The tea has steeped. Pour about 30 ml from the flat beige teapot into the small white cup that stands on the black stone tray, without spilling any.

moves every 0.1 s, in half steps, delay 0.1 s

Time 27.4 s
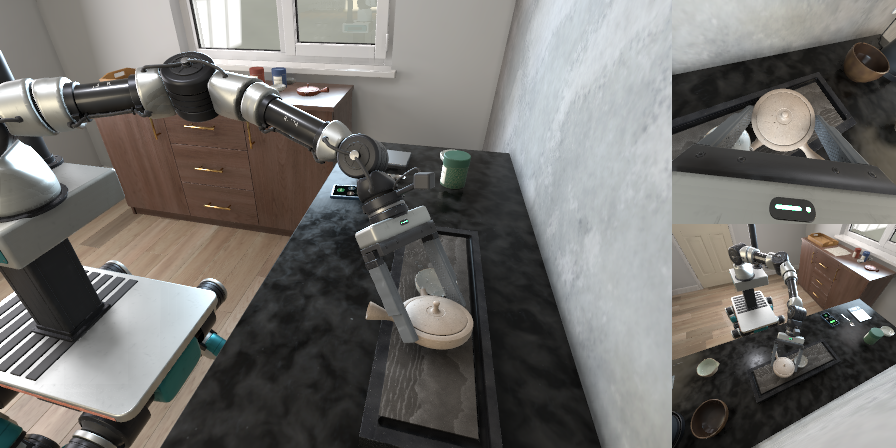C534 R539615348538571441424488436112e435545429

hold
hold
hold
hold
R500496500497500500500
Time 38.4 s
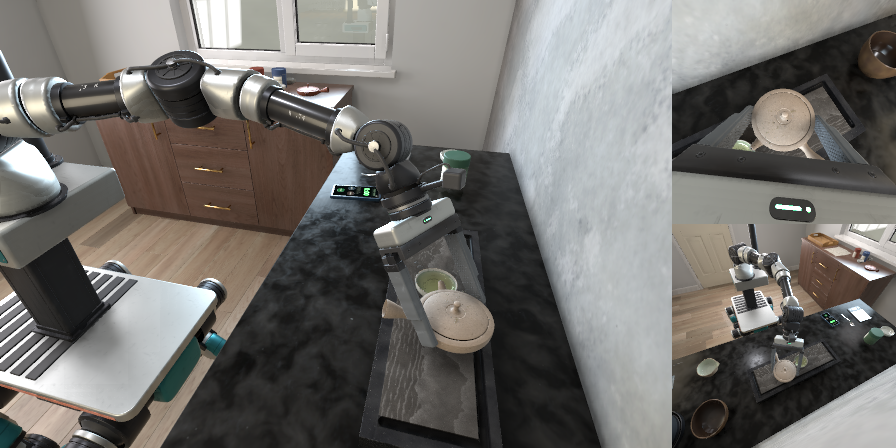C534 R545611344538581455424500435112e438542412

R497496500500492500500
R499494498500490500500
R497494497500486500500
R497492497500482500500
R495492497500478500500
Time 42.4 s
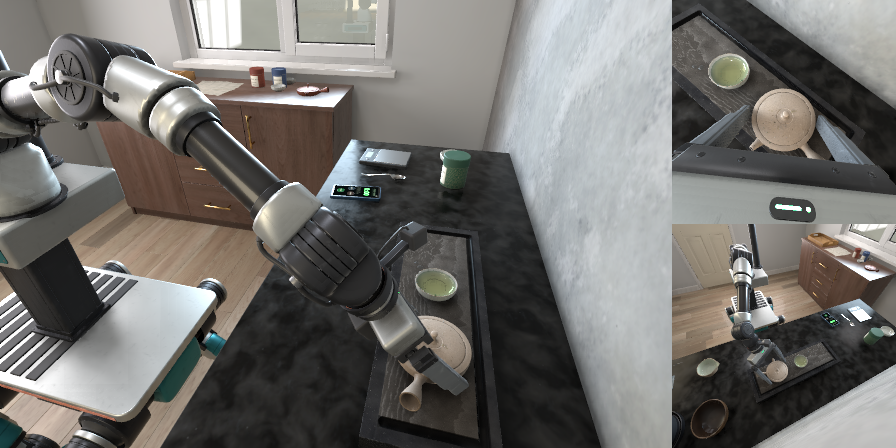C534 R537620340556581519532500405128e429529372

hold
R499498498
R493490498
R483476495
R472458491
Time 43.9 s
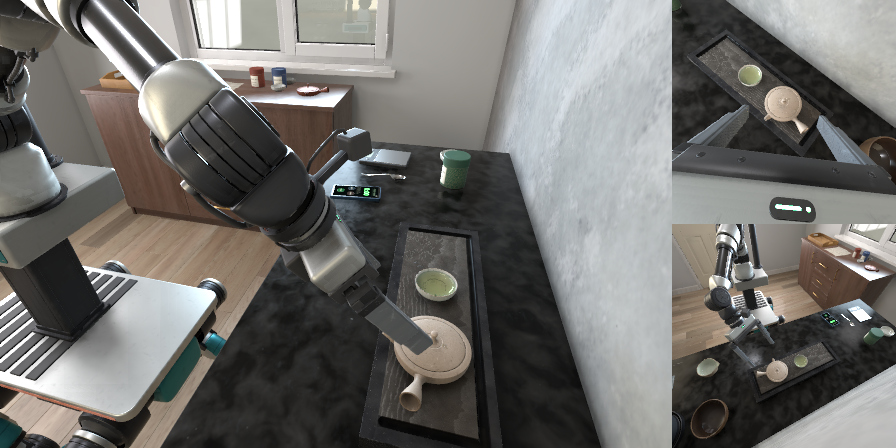C534 R519588334556581519532500405128e416501375

hold
hold
hold
hold
hold
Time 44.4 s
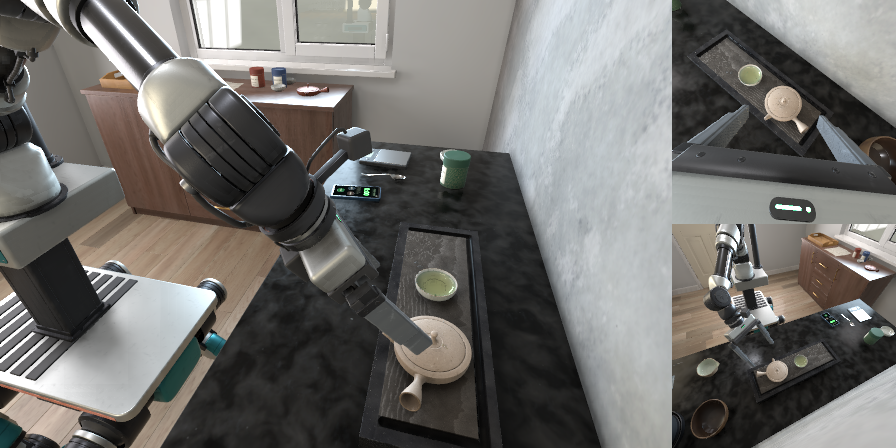C534 R519588334556581519532500405128e417501375

hold
hold
hold
hold
hold
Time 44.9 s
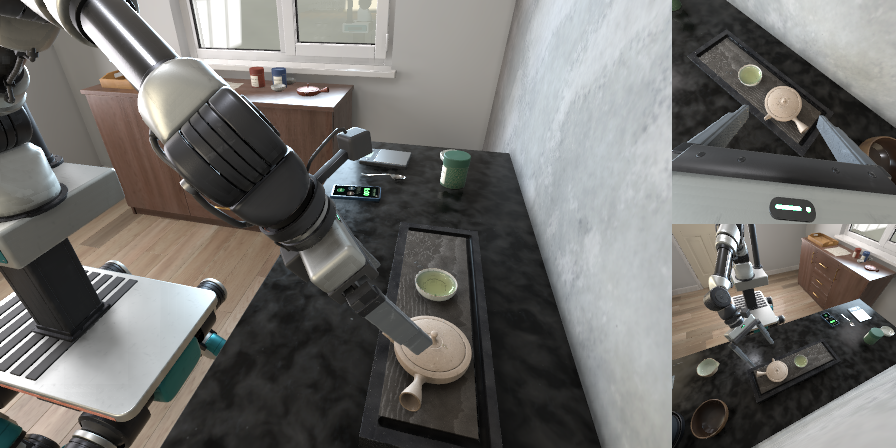C534 R519588334556581519532500405128e417501375

hold
hold
hold
hold
hold
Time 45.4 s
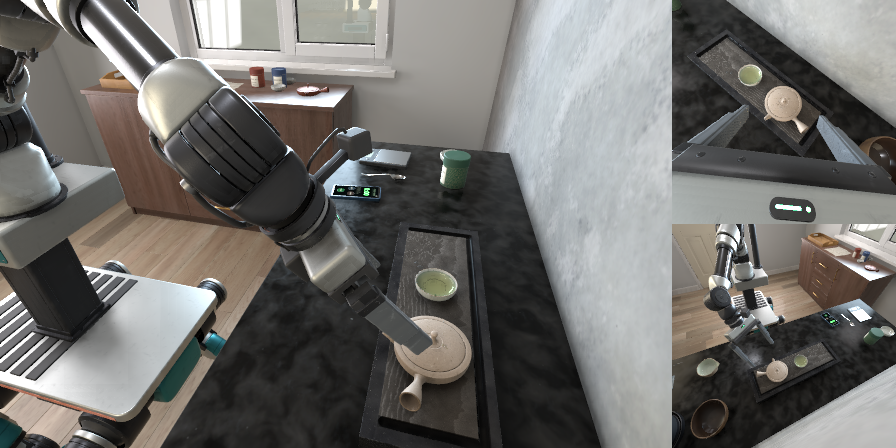C534 R519588334556581519532500405128e417501375

done
